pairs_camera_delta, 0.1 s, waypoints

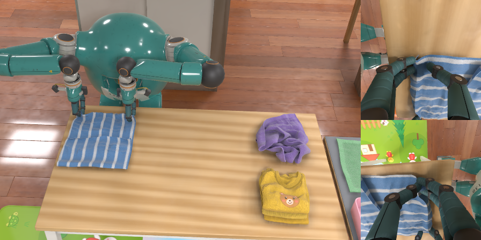R -389 -28 1758, -2 70 71, 5 -71 70, 0, tips 0 -5 145, 12 -1 145, -12 4 147. L -194 -17 1768, -2 73 68, -1 68 -73, 21, tips 0 20 145, 12 -19 147, -12 -18 147. Base. Camera 1993, 2 -73 -68

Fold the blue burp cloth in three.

R: position x=+0 y=+0 z=-1 rotation rx=+0.4 ry=-0.1 rz=+0.1 thumb thumb_x=+0 thumb_y=+9 thumb_z=-4 index index_x=+0 index_y=-4 index_z=-2 middle middle_x=+0 middle_y=-8 middle_z=-3 | L: position x=+1 y=+7 z=-3 rotation rx=-0.3 ry=-0.1 rz=-0.5 grip=-18 thumb thumb_x=+0 thumb_y=-9 thumb_z=+0 index index_x=+0 index_y=+10 index_z=-1 middle middle_x=+0 middle_y=+10 middle_z=-1 | base forward=+0 left=+0 turn_left=+0.0
